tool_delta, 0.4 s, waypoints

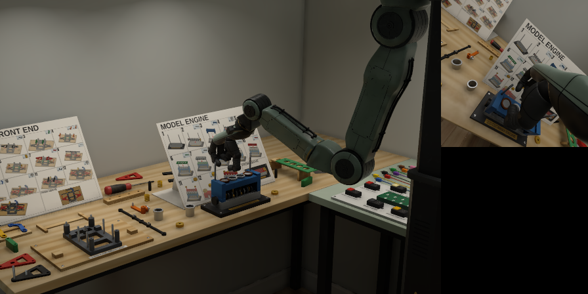R 13 689 2022, -1 100 2, -64 -3 77, 23, tips 22 26 128, 22 86 131, 8 52 90, -13 49 80. Base. Camera 1648, 0 29 96, 100 0 0

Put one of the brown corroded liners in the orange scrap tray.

R499499545500500500501t499499500i500500500m500500500r500500500 B500500500
